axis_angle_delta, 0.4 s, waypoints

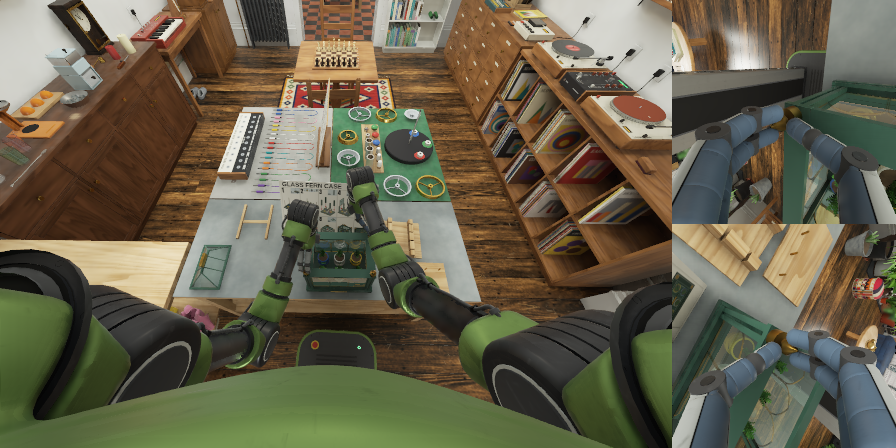R 531 -103 223, -45 -42 -78, -57 -54 62, 5, tips 0 -11 144, 12 11 146, -12 12 146. L 367 124 223, -62 5 -78, 78 -5 -62, 4, tips 0 11 144, 12 -9 146, -12 -12 147. Base. Camera 103 4 986, 51 3 -86, 5 -100 0

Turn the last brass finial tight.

right position: 0.1 -0.3 -0.2; rotation: 0.00 -0.03 -1.00 14.9; gripper: 0.0; thumb: 0.0 0.3 -0.1; index: 0.0 -0.4 -0.1; middle: 0.0 -0.4 -0.1
left position: 0.0 -0.1 -0.1; rotation: -0.32 -0.16 -0.93 1.4; gripper: 0.0; thumb: 0.0 -0.3 -0.1; index: 0.0 0.2 -0.1; middle: 0.0 0.6 -0.2
base: 0.0 0.0 0.0
